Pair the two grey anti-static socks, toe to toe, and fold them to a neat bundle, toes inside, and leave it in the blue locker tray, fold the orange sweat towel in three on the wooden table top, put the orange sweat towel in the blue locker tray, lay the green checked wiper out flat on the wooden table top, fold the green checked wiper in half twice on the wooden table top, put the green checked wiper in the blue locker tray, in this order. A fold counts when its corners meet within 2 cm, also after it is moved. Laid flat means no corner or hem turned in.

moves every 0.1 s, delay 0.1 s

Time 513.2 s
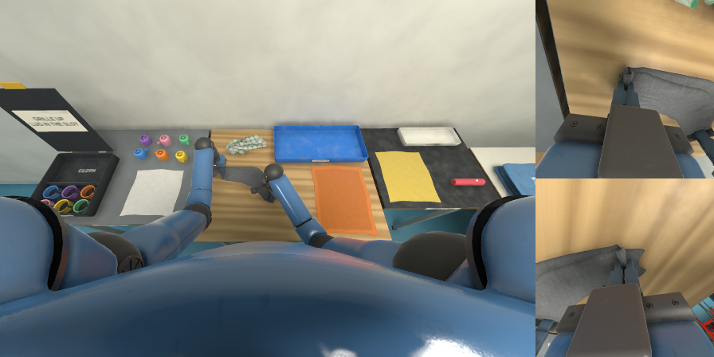C563 R505710334500600500556500417010e545650264 L439710366510599500599490503004e442642287 E500563

R500502500500500500495
R500502500500500500491
R500503500500500500492
R501503499500500500495
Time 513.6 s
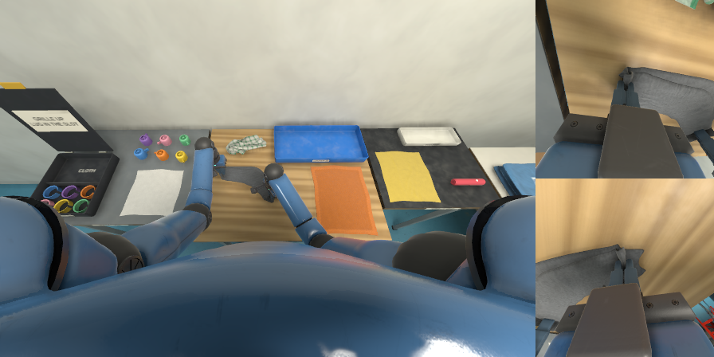C563 R505710334500600500556500417006e545650264 L439710365510599500599490503004e442642286 E500563

hold
hold
hold
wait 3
R496490506
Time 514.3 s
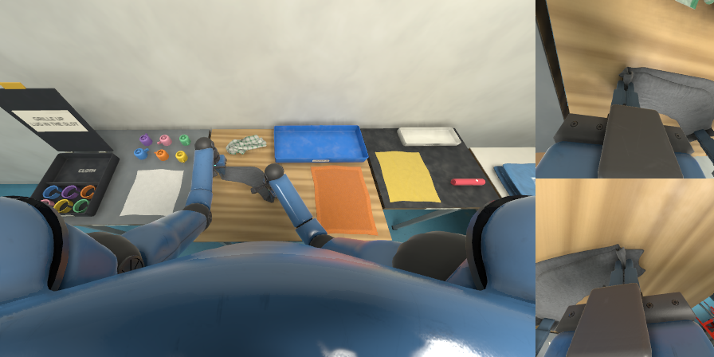C563 R505710334499600501556501417006e545650264 L439710365510599500599490503004e442642287 E500563

R492478513499499499500
R486468521498496498500 L500501500500500496500
R482465526497492497500 L500500499500500491500
R477469531495485495500 L500499499500500484500
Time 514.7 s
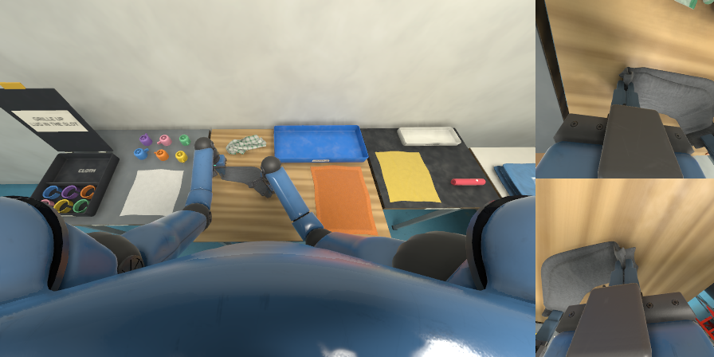C563 R500699340501600499560498420006e538646274 L439710365514599501599485503004e440642286 E500563

R474477532492479493500 L500497500500500479500
R474491527492477492500 L499496500500500485500
R474503520493479491500 L499498500500500494500
R477509514496482491500 L500499500
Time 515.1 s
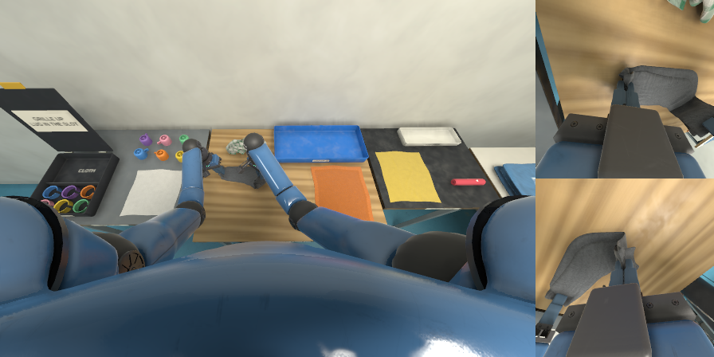C563 R491692351512599491578485439006e527636290 L439709365536593501593464503004e437641288 E500563

R482511509500487491500
R486513506506492492500
R488512505511497493500
R490512505514500493500
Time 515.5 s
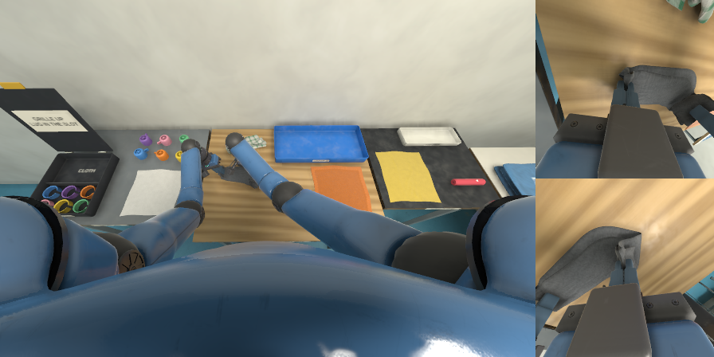C563 R482697357528596494585473456006e514625298 L439709365537593501593463503004e436641288 E500563

R492512504515501493500
R492511504515502493500
R492511503514502494500
R494508503512501495524
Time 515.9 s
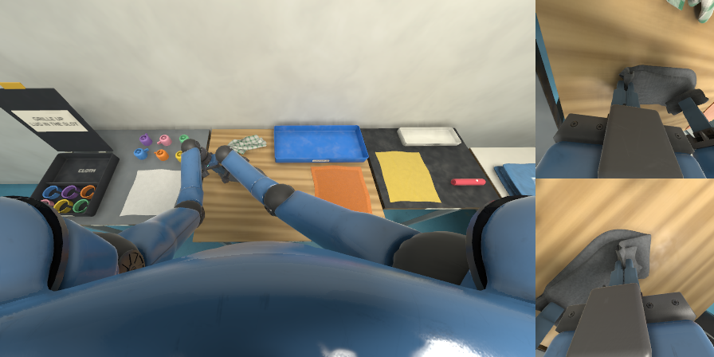C563 R478702359539590517581475447006e506622295 L439709365537593501593463503004e436641288 E500563

R497504501
R499501500
R501501500500500500500
R501500500
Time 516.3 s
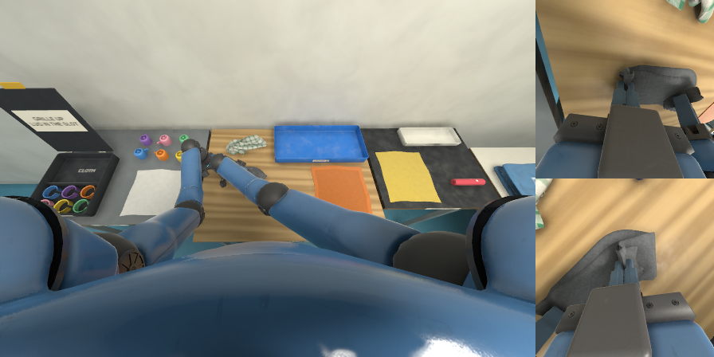C563 R477704359542587524580476445013e504620295 L439709365537593501593463503004e436641288 E500563

hold
hold
hold
hold
hold
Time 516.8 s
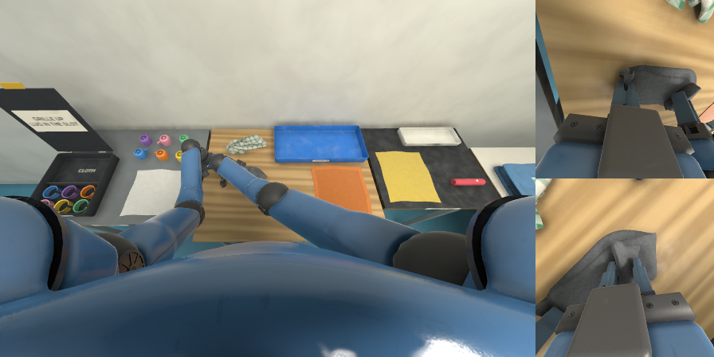C563 R477704359542587524580476445030e505620295 L439709365537593501593463503004e436641288 E500563

R494488503
R489477506500500500510 L501498500
R500475504498500500500 L504492500500500504500
R515478499496500500500 L507487500500500509500
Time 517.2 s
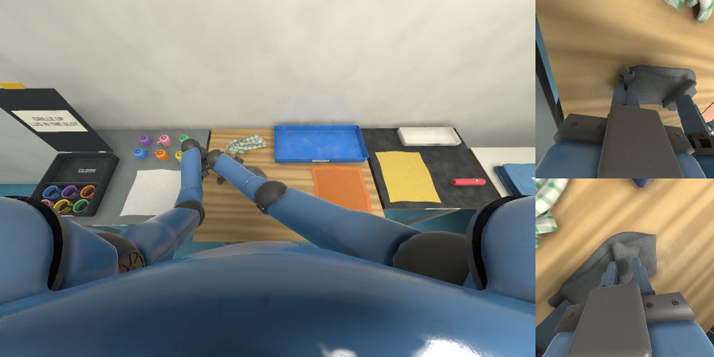C563 R475697361542588523580476445030e505621295 L440707365534594501594466503004e438641287 E500563

R528479495494500500500 L510482499500500512500
R540479492493500500500 L513476499500500515500
R548481491492499500540 L515473500500500517500
R550483491491498500540 L515474500499500518500
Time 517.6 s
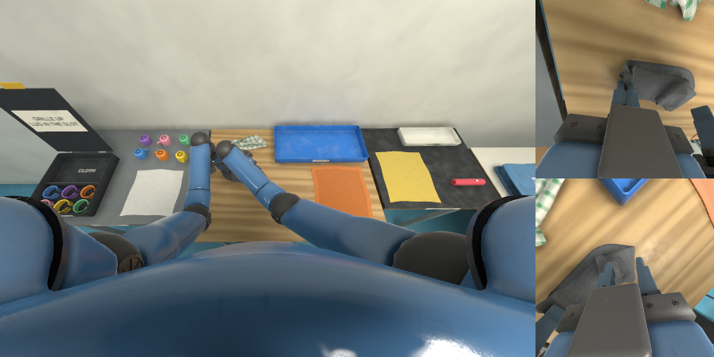C563 R490688358542590514581471448054e518633290 L445697365513599501599487503004e443643285 E500563

R548487495491492501540 L515478500499502515500
R544494500491480503500 L515483501500504508500
R541499503491470504500 L516487501500506504500
R540502504491467505500 L516489500500507503500
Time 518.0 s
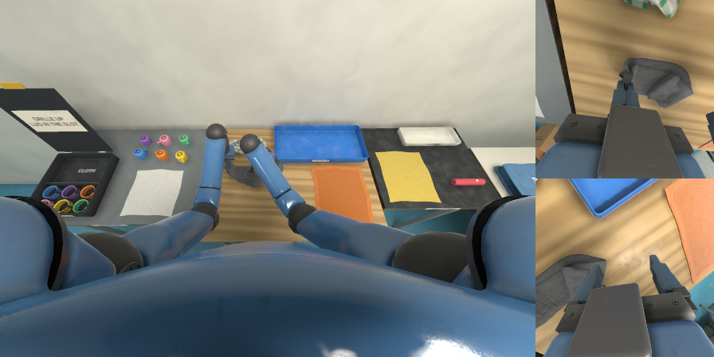C563 R508684358536593512590469470092e528639285 L451690365498600500600502499004e448642286 E500563

R540503505491467506500 L517490500501507502500
R540503505491467506500 L517490500501506502500
R540502505492467506500 L516490500500506503500
R540502504492467506500 L516490500500507503500
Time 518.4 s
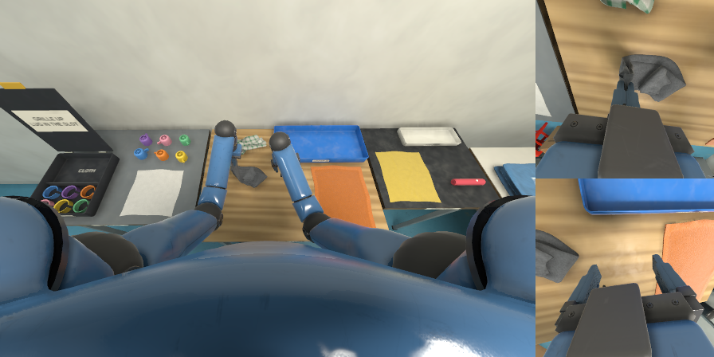C563 R528685361518598513593479529094e543645279 L459685366494600501599506488004e452642287 E500563

R539503504491467505500 L516490501500507503500
R539503504491467505500 L517490501500506503500
R537502503492468506500 L518492498500507503500
R533501502492470506500 L520496495501509504500
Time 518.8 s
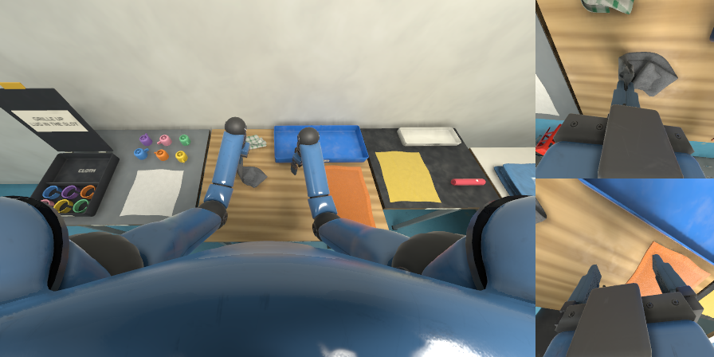C563 R545687362504600505569494572094e551645281 L467681365489599502597511478004e456641288 E500563

R525501501494477504500 L524503491502513506500
R515500501497488501500 L530513485504519509500
R507500500 L531518482505520511500
L524518485506515511500
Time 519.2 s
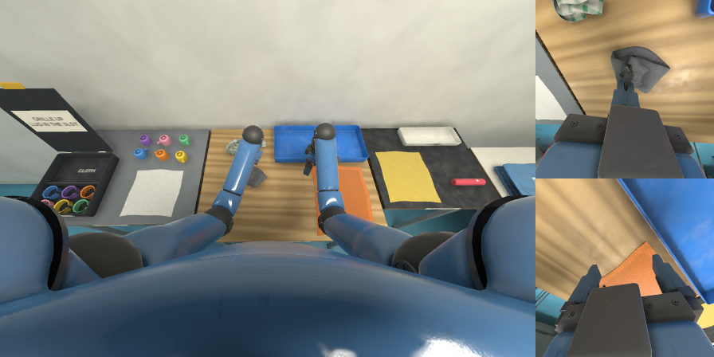C563 R552687363500600499552501585094e554644285 L479686360478597511586525456004e461643281 E500563

L517518489506508510500
L513518491507503511500
L512518493508501512500
L511518493508500513500
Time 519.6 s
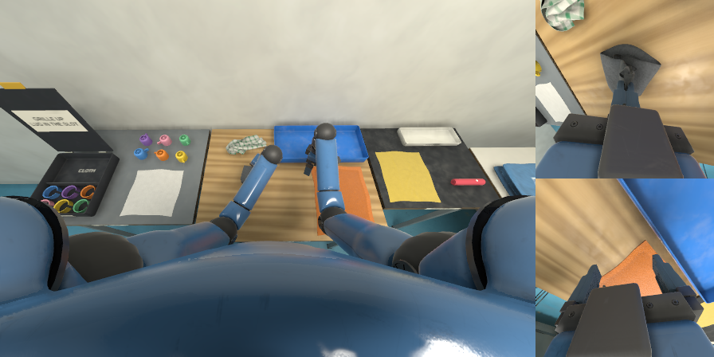C563 R552687363500600500552500585094e554644285 L486694356463590523577544453004e465645275 E500563

L510517493507500512500
L510516494507500511500
L507513495506500509526
L503506498
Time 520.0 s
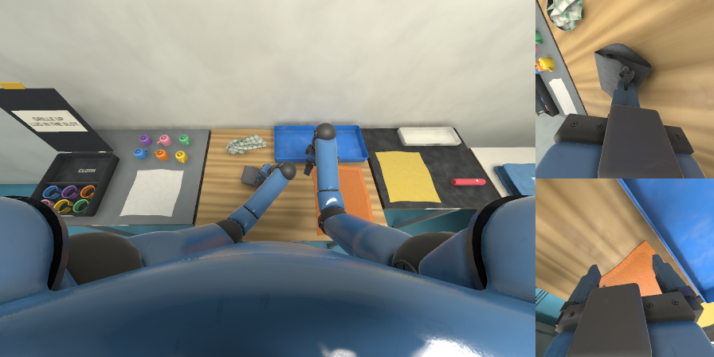C563 R552687363500600500552500585094e553644285 L489700354449580531569560458004e468644274 E500563

L501501500
hold
hold
hold
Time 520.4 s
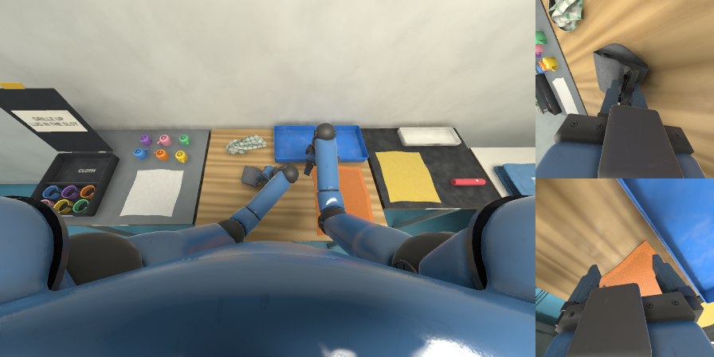C563 R552687363500600500552500585094e554644285 L490701353448579532567561459030e470644274 E500563

hold
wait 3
L506489496
L509478493500500500514
L496476497
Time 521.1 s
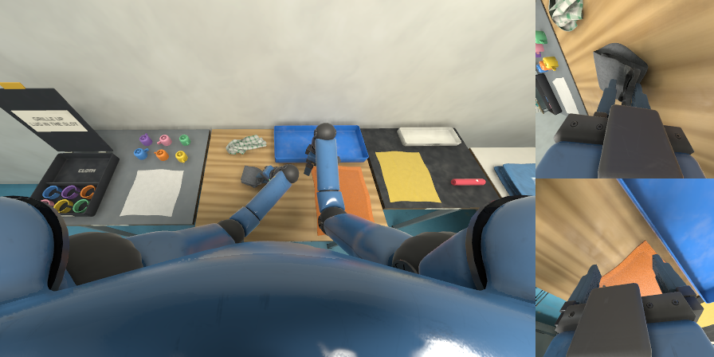C563 R552687363500600500552500585094e554644284 L492698352448579532567561459030e470644273 E500563

L477479502
L462484508
L454488511
L451489512
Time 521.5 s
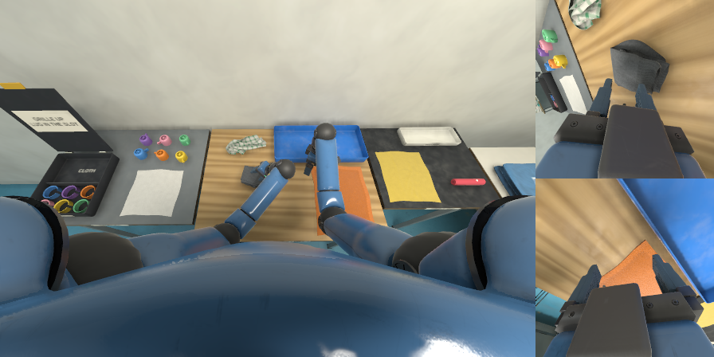C563 R552687363500600500552500585094e553644285 L480690354448579532568561459044e463647270 E500563

L452489512
R498500500 L453489512
R494500499 L453490511
R480501499 L455492510497504497500
